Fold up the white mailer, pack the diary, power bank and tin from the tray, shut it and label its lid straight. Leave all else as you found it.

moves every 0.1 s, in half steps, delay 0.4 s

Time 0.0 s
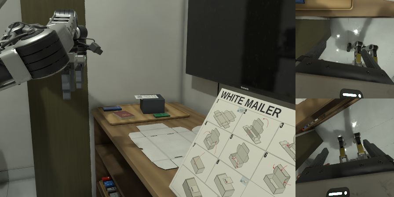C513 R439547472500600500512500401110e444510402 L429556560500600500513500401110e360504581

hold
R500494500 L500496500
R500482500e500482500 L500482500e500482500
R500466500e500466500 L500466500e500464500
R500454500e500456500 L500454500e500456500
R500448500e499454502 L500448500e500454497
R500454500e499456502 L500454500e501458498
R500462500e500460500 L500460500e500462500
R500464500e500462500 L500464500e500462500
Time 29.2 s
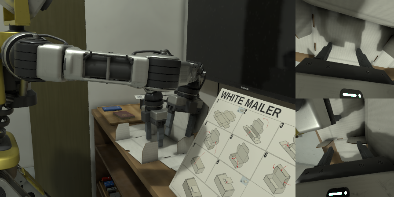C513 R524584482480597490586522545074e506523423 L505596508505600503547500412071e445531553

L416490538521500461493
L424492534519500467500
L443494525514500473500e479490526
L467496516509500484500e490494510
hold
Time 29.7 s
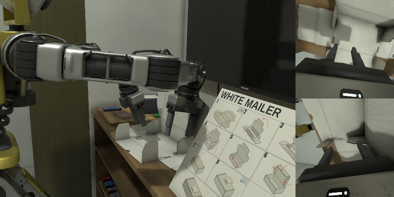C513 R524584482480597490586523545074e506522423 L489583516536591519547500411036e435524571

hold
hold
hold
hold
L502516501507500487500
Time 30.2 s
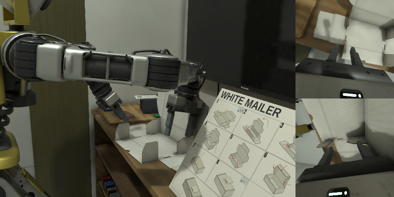C513 R524584482480597490586523545074e506522423 L478581521551582526546500411036e432523575

L500532503512500477496
L500542503518500468500
L502546501520500465500
L500540500516502467500e514540466
L498528499513502475468e511528474
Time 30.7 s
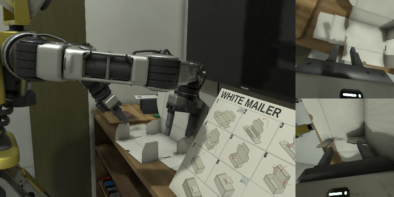C513 R524584482480597490586523545074e506522423 L478585521558576530546500411032e433527573

L500514500507500487500e506516485
hold
hold
hold
hold
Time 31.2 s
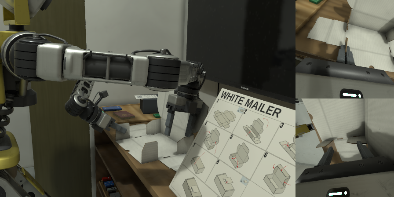C513 R524583482480597490586523545074e506522423 L478593521575554538546499411002e436535566

L500508503500500503500
L502506504496500512500
L507504505491500523500
L510500507483500537500
L513500509476500547500e480462535
L517502510472498556500e482460532
L519502511470498562500e487468522
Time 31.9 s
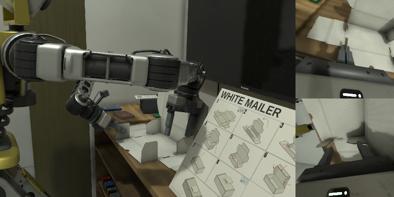C513 R524584482480597490586523545074e506523423 L479593521571561536546500411002e435534568

L521504512467498563500e493476513
L522506511467498563500e505490496
L522510511469498561500e517508480
L520512510470498560500
L519514508470498555500
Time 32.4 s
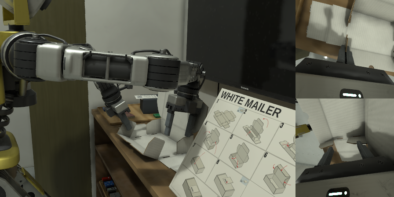C513 R524584482480597490586523545074e506523423 L483591523529594516545501411002e432524575

L517514507474498550500
L514514505479500544500
L512512504482500536500
R495516497499500502500 L508510503485500528500
R493522495504500491500 L504506501
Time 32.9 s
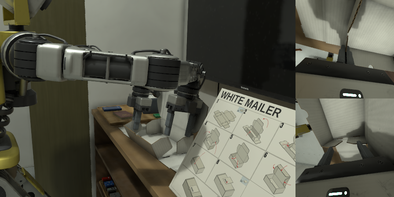C513 R524583482480597490586523545074e506522423 L488593526475596487546500411002e439529565

R492526494510502480497 L503504500498500503500
R491528496512502477500
R491528496510500480488
R492526497503500492500
R494530498 L502502497501500498534
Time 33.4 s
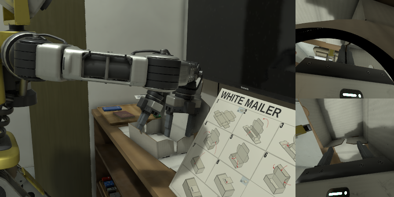C513 R524585482491599495588510546071e505523417 L490595527456587478545500411002e445533552

hold
hold
R495530497 L504500501
hold
hold
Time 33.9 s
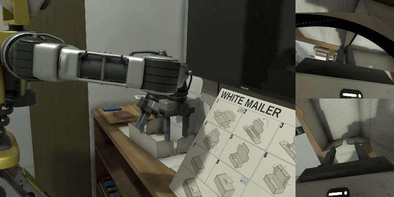C513 R523586483501600501589499546058e505523413 L489595526455586478546501411035e445533552

L503492500501500496500
L498468499505500486500
L494446501511500478496
L489432509517500470500e461446578
L486434527517500466486e453442579
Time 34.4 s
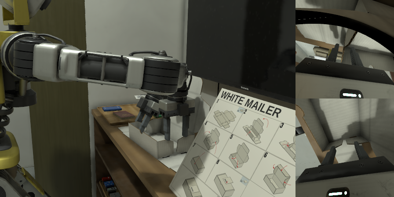C513 R523586483501600501589498546058e505523413 L489594526457587478545500411036e444532554

L481460560515500469500
L480490589514500473489
L481506599512500477500
L479516598510500480495
L480532594507500487500
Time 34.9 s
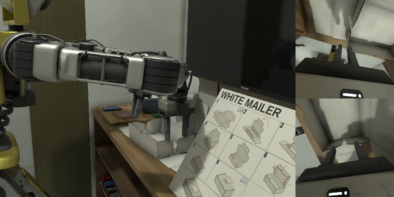C513 R523586483501600501589498546058e505523413 L486579533483598491546500411018e433520574

L482542580505500493500e448510532
L488540558e467506518
L493532537
L498520520
L500510510
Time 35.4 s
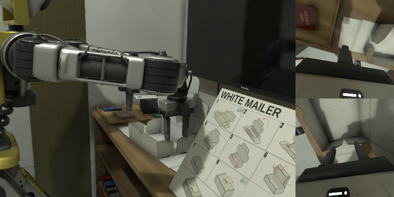C513 R523586483501600501589499546058e505523413 L480585559500600500546500411000e415521589

hold
hold
hold
hold
hold
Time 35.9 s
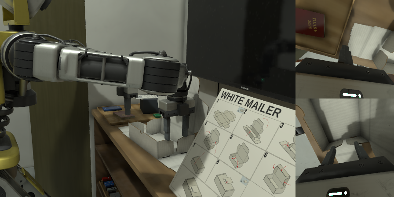C513 R523586483501600501589498546058e505523413 L478589564500600500546500411000e412522590

L504502498
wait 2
R495532497498500503495 L502522501
L500542500
R495532497 L500550500
L502548501
L502538501
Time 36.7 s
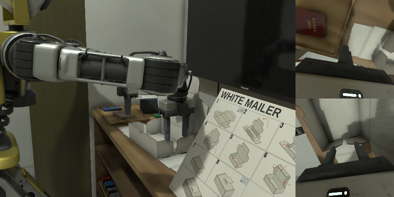C513 R523586483501600501589499546052e505523413 L479591564500600500546500411000e413523590

L502526497
L505514493
L507506490
L508504489
L507500490497500498500
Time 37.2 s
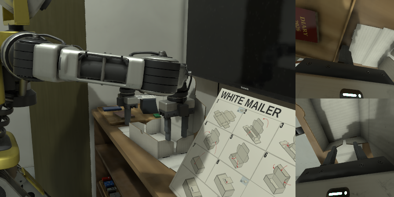C513 R523586483501600501589499545052e505523413 L478601564500600500546500411000e413529588

L507488490486500492500
L509472487470502486500
L510464483456502479500
L512464479450500474500
L517470470451500475500e452512515
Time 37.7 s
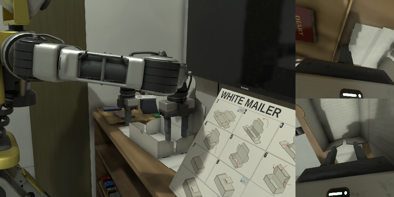C513 R523586483501600501589499545052e505523413 L479601563502600497546496411000e413529589

L521478464456502479500
L525492454466502483500
L527508448477500488500
L527504453
L524498456497500498522
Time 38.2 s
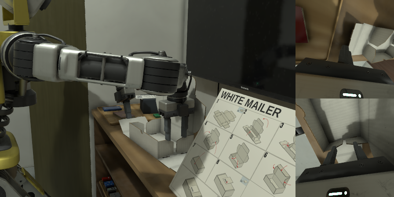C513 R523586483501600501589498545052e505523413 L481592558522588458540453422000e400532594

L524490456
R496530495 L519486467498500499540
L518484478498500499522
L525484476
L533484464500500500500
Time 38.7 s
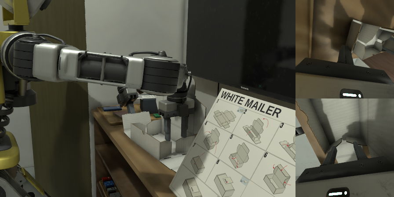C513 R523586483501600501589499545052e505523413 L487591547526582449537443427021e404535591

L535486458
L524492473
hold
hold
hold
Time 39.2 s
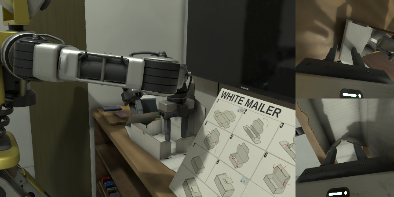C513 R523587483501600501589499545052e505523413 L493587538526582449537443427043e411535588

hold
R500528490 L523498467e527492487
R503528485 L541496439
R504528481 L539496439503500502500
R506528477 L526504457509500504500
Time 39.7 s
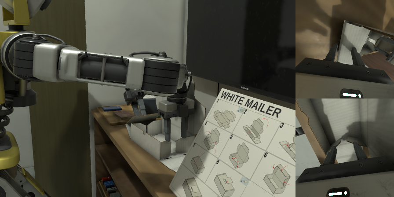C513 R523587483501600501589499545052e505523413 L494586537526582449537442427043e412535588

R505528479 L515514476520500510500
L508524489530500517500
L506532492533500519500
L503536492533500519500
L503538492532500518500
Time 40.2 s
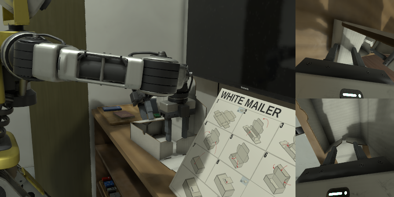C513 R524586481501600502589499546052e504523411 L501586525523587456539450423044e424532580

L502538497532500518500e542484451
L497534508533500516500
L490528520530500514500
L490514525517500510500
L494506518
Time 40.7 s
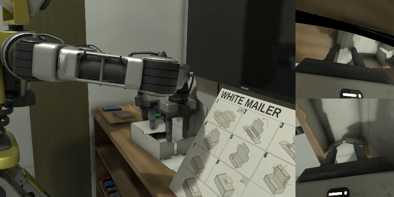C513 R524586481501600502589499546052e504523411 L502592525507599486545484412044e437526568

L497502510
hold
hold
L502500501500500500464
hold
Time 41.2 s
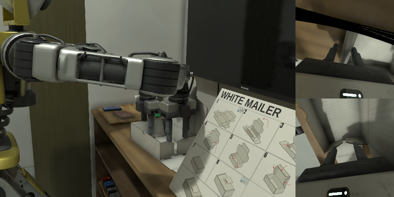C513 R524586481501600502589499546052e504523411 L500596528500600500545500411044e440525565

hold
hold
hold
L504506501
L504508501500500500497
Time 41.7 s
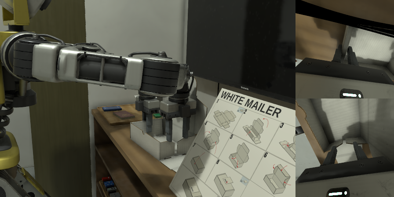C513 R524586481501600502589498546052e504523411 L499595529501600499546499411010e439524566

L504518501
L504528501
L504540501
L504550501
L503556500499500502505
L501556498499500502500
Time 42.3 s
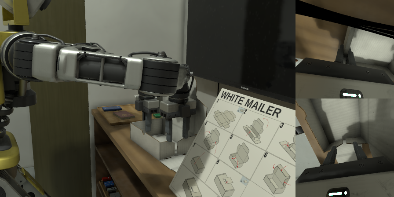C513 R524586481501600502589498546052e504523411 L499595529500600500546500411008e440525565

L501546498
L500532497
hold
hold
R495512494496502502500e500494497 L500512497
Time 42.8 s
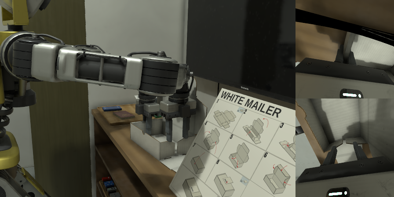C513 R524586481501600502589498545052e504523411 L500601529501600501546500411009e440528564

R491492496496506502500 L500504497
R485472494497526500500 L500502497
R487458493500550500490 L497500500
R491470491500560500500 L490500515
R497486493500564500480 L484502533
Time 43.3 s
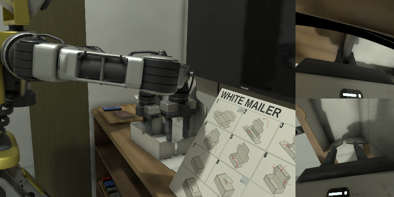C513 R523586480500600500590500543053e504522411 L500601529501600501546500411009e440527564

R500494497500564500500 L479502544
R501498498499564502490e500494497 L476502547
R501502498499564502500 L475502549
R503504500500564500490 L475502549e471490533
R504506498500564500500 L475502549
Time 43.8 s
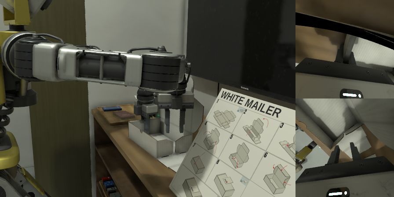C513 R521579479500600500599500490033e504520408 L497601535501600500545500411009e436527570

R508510496500564500494 L475502549
R513524492500564500500 L475502549
R515536489500560500495e497510493 L476502547
R518540488500544500500 L479502539
R517536490500528500500 L482502532
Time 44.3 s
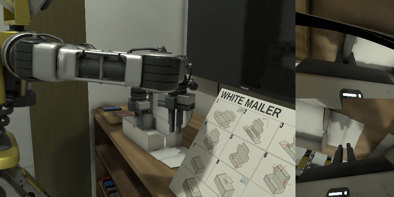C513 R522580478500600500575500434004e504521408 L490601548501600500545500411009e427525579

R510524493500516500500 L489502519
R505512496 L496502509
L498502503
hold
hold
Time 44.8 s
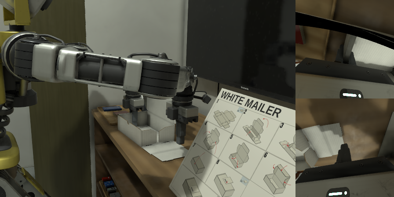C513 R526589475500600500546500411000e503524407 L485601558501600500545500411009e421525585

R500522500500502500500
R498542499
R497550498
R497546498
R499536502
R498524503
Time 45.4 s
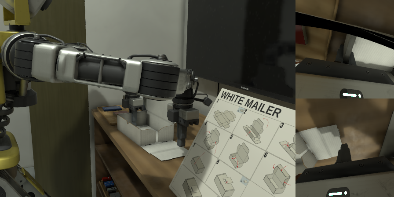C513 R526592475500600500545500411000e503526408 L485601558501600500545500411009e420525585

R497512508
R496504509
R493504513500500500500
R493500513502500501500
R495488511514500508500
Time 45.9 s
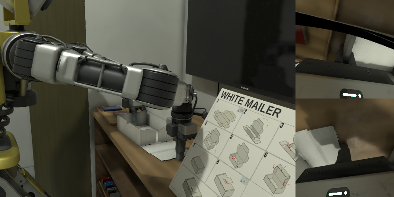C513 R526602475500600500545500411000e503530409 L485601558501600500545500411009e420525585

R493472513528500515500
R492464514544500521500e486492448
R490464517551500524500e481500444
R489468526550500523500
R483476534544498521500
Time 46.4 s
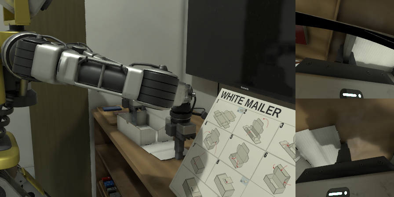C513 R525600477497600506544507411000e502530406 L484601559500600501546500411009e420525585

R479488544534500517500
R474502550523500512500
R477504550
R479498544503500502522
R478490541
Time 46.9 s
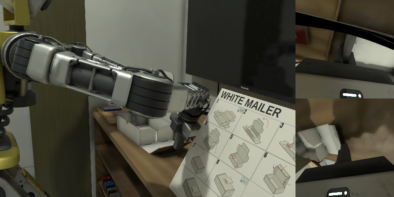C513 R523592482478586545539550423000e498532397 L484601559500600501546501411009e420525585

R483486530502498501525
R489482522
R487482528
R481484540
R474484550e513490534
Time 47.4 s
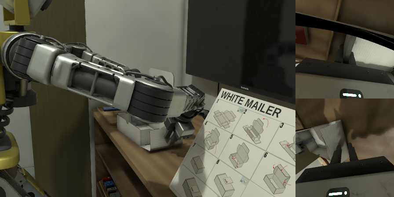C513 R517591493474582551537557426037e499534402 L484601559500600501546500411009e420525585

R472488556
R472492556
R476496547497500498500
R482500536492500494500
R489510522480500490500
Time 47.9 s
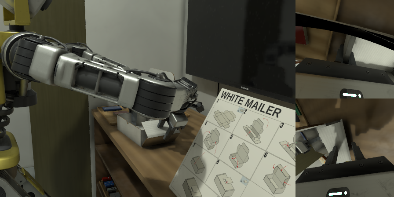C513 R512586503474582551537557427043e502533409 L484601559500600501546500411009e420525585

R496522509470500486500
R497530508467500484500
R495536507466500483500
R497536505467500484500
R497534500467500484500
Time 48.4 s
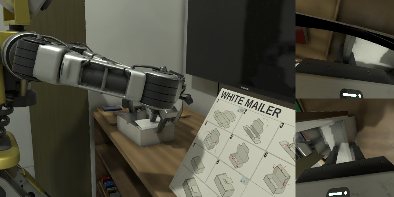C513 R507586513479588542540547421044e505530421 L484601559500600501546501411009e420525585

R504532488467500484500
R511524478470500486500e496486539
R513514475481500492500
R510504483493500495464
hold
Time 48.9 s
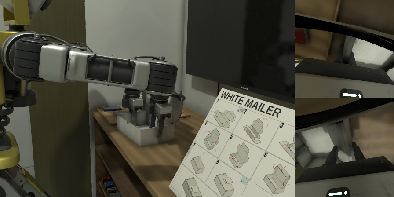C513 R507593513494599511545512411044e505527437 L484601559500600500546500411009e420525585

R505502493
hold
hold
hold
R500508500500500500497
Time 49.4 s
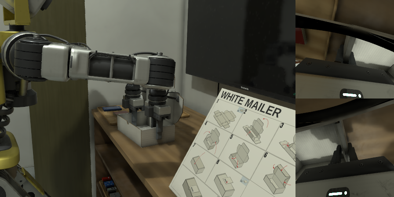C513 R509595509500600501545501411014e505525438 L485601558500600500546500411009e421525585

R500516500
R500528500
R500540500
R500550500
R500554500499502502504
R498552499
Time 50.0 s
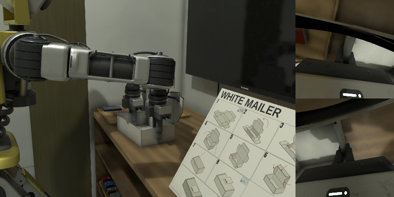C513 R509595509501600500545500411008e505525439 L484601558500600500546500411009e421525584

R497544498
hold
hold
R502502501500500500500
hold
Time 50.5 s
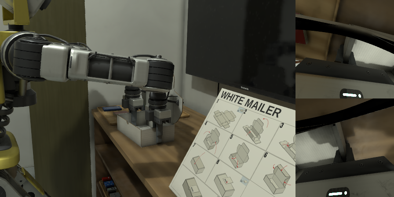C513 R509600510501600500546500411010e504528440 L484601559500600500546500411009e421525585

hold
hold
R500500500
hold
hold
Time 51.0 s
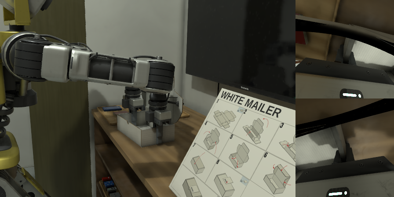C513 R509600510501600500546499411009e504528440 L484601559500600500546500411009e420525585

hold
R500500500500500500517 L500500500500500500517
hold
hold
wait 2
R498492499499502502500 L500484500
